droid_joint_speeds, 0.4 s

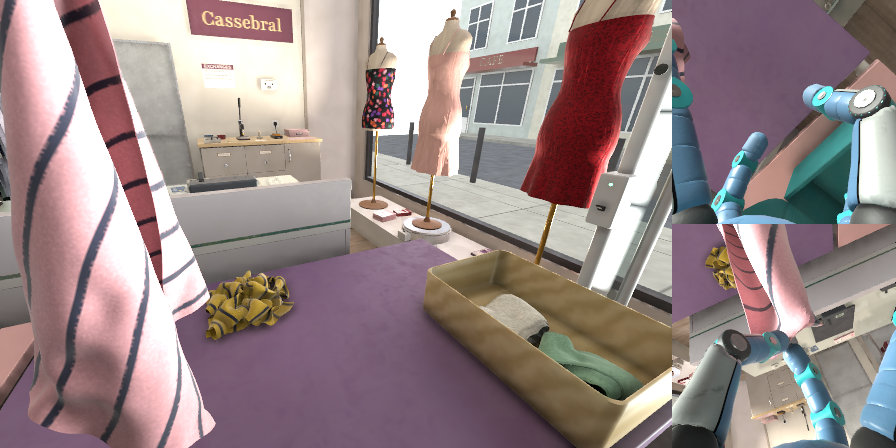R joints 111 28 -62 89 86 -95 61, 453 33 1353, 46 12 -88, 80 37 47, 0, tips 0 -5 122, 96 0 108, 0 9 122, -96 0 108. L joints 38 77 -40 139 89 -75 56, 301 243 1080, 2 -33 -94, -99 16 -7, 40, tips 0 27 123, 90 0 114, 0 -27 123, -92 0 112. Torso joints 591. Base. Head -25 22. Camera 160 -39 1223, 84 -39 -38, -42 -91 0

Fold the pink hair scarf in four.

[0.09, -0.31, -0.05, -0.36, -0.06, 0.15, 0.44, 1.00, 0.000, 0.000, 0.000, 0.000, 0.000, 0.000, 0.000, 0.000, 0.000, 0.000, 0.000, 0.000, 0.00, 0.00, 0.00, 0.00, 0.00, 0.00, 0.00, 0.68, 0.000, 0.000, 0.000, 0.000, 0.000, 0.000, 0.000, 0.000, 0.000, 0.000, 0.000, 0.000, -0.001, 0.000, 0.000, 0.000, 0.00, 0.00]
